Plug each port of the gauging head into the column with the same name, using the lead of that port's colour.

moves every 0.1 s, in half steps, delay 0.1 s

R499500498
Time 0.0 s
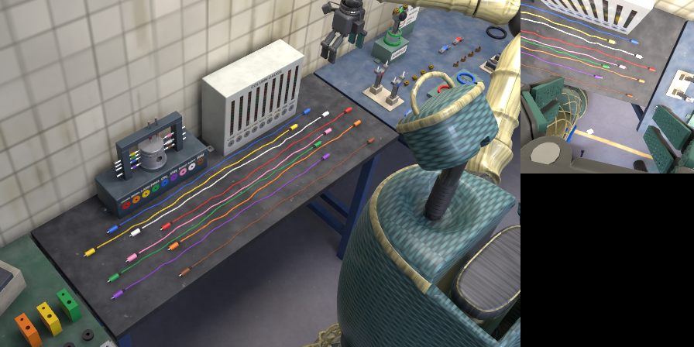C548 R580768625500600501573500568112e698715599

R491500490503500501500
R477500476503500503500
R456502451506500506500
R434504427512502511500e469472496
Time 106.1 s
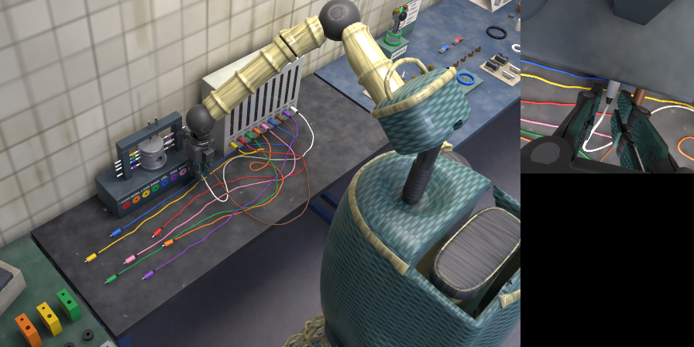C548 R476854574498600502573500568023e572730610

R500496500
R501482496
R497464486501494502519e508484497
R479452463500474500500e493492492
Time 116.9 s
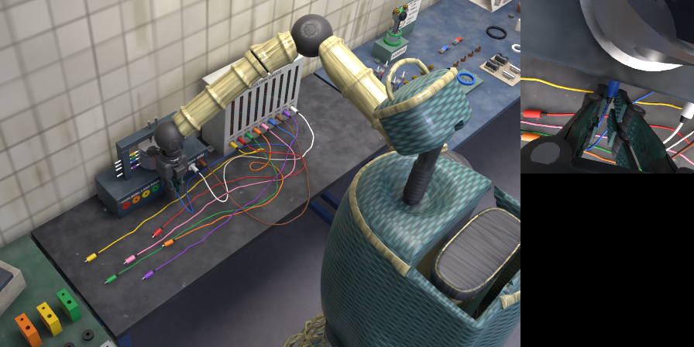C548 R457855555500600501573499568012e552736597

R500494500
R502496499
R501500497501500502500
R499498498
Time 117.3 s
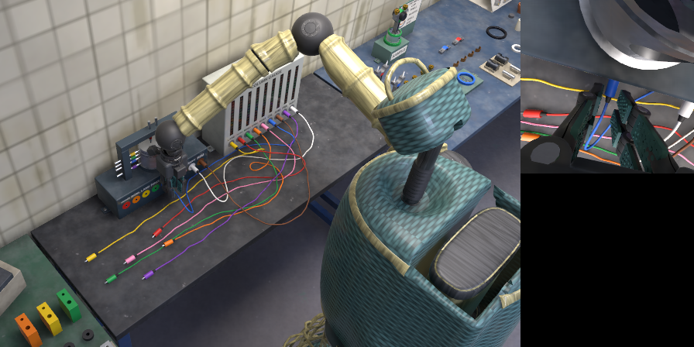C548 R457854556498600502573500568022e552734596

R503480495500498500500
R504462488500492500520e513480502
R504452475500468500500e514484504
R501456464500444500500e508494504
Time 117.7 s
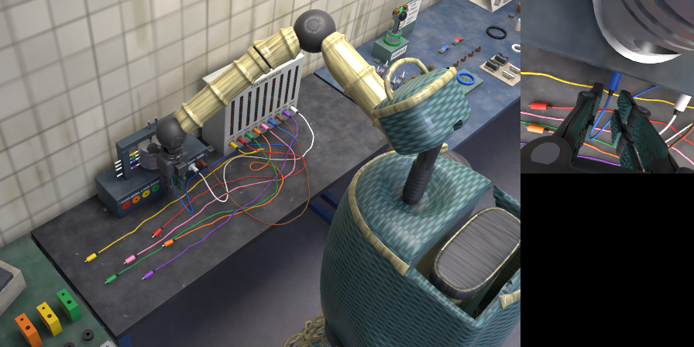C548 R457849554498600502569500572027e553732596

R495472460500430500500e499506503
R491488459500424500500e491522503
R489500460500424500500e486530503
R489506461498424501500e485530501
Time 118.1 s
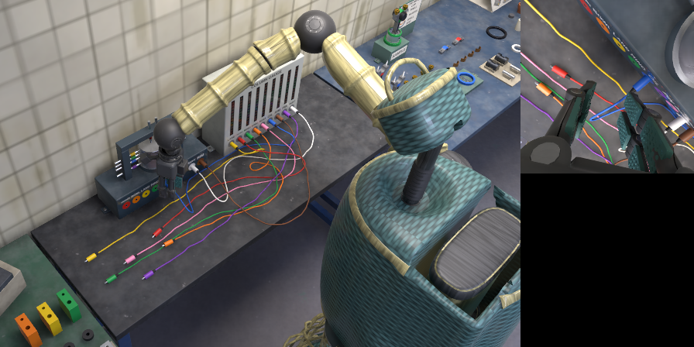C548 R456843545497600501523500597042e554733597

R489508461498422501500e483532499
R489508461500422500500e482534497
R489512461500426500500e482532496
R490516463500430500500e482534496
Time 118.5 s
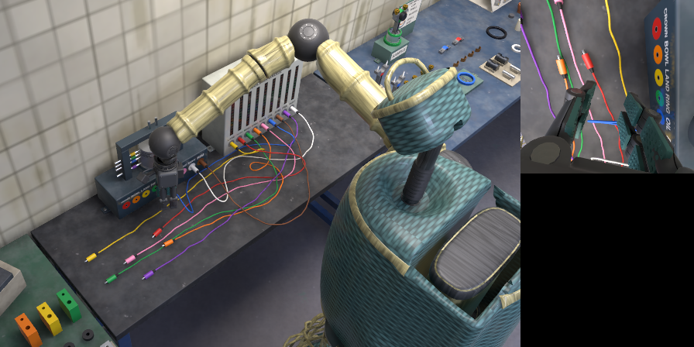C548 R454845536497600499465500594042e550740597

R492520469500436500500
R491526473498446501500
R493532479498458501500
R494538483500470500500e486532496
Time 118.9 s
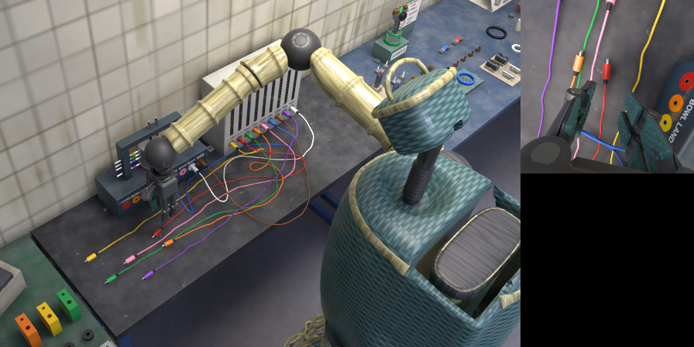C548 R452849531498600498430500572042e546747595

R497532491500484500500e489528497
R499524496e496516499
R500512500e497506499
R502504499e501504502
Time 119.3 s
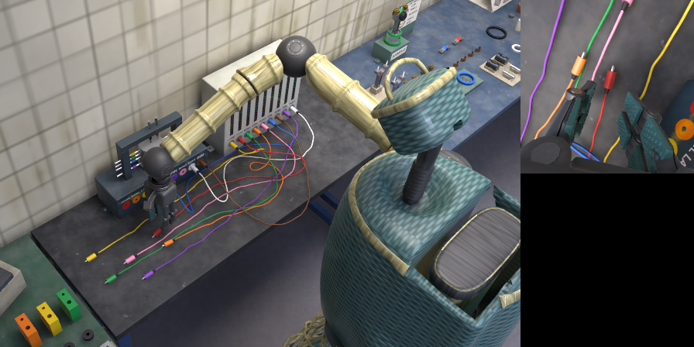C548 R451857528498600497420501561042e543752594

hold
hold
R501516497500496500479
R503534497501492502500
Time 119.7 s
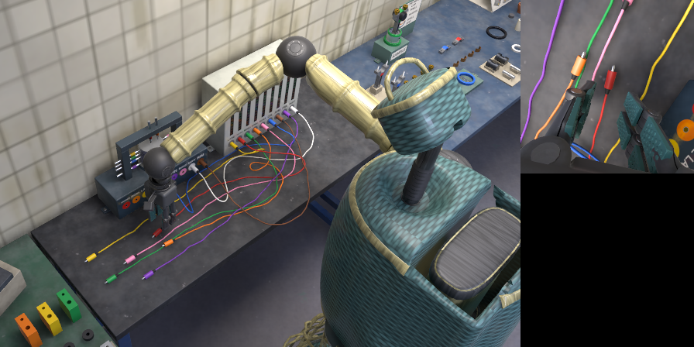C548 R451857528498600497420500561042e543753595

R501538497501494502500
R500532500
R500522500e496518499
R500514500
